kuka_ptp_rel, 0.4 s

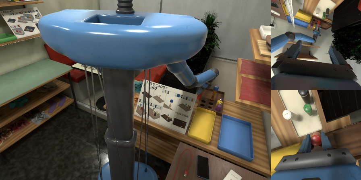R joints 43 38 53 16 -95 77, 528 -552 120, 14 24 -96, 87 -49 0, 35. L joints -14 31 109 60 -106 -41, 512 -87 437, -3 -85 -53, 100 -4 0, 94. Torso joints 846. Base. Camera -708 -158 915, 82 12 -56, 16 -99 2

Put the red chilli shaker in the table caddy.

R: PTP_REL {A1 3.85, A2 0.19, A3 0.86, A4 0.45, A5 1.82, A6 10.78}
R: GRIP(31.7)
L: PTP_REL {A1 -0.03, A2 0.05, A3 -0.13, A4 -0.04, A5 0.04, A6 -0.05}
